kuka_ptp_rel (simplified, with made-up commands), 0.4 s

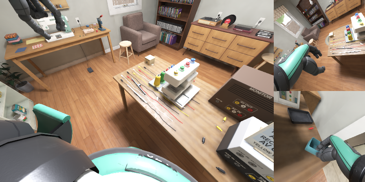R joints 113 132 -134 64 68 -24 31, 8 -816 70, 1 0 -100, 22 -97 1, 0, tips 15 40 124, 24 52 125, 5 53 125, -10 41 58, -21 41 53. L joints 113 107 -63 127 98 -89 22, 318 398 548, 13 0 -99, -99 0 -13, 40, tips 15 -19 125, 24 -74 126, 6 -74 125, -10 -40 66, -21 -40 59. Torso joints 333. Base. Head 20 48. Camera 93 26 645, 59 23 -77, 34 -94 -2

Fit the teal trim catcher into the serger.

R: PTP_REL {A1 -13.79, A2 4.39, A3 16.93, A4 12.20, A5 2.97, A6 -8.90, A7 0.19}
R: SET_ring({ring_x -0.3, ring_y 1.2, ring_z -1.0})
L: PTP_REL {A1 -0.09, A2 0.03, A3 -0.13, A4 0.16, A5 -0.10, A6 0.15, A7 0.10}
L: GRIP(39.9)
SET_torso({t1 1.0})
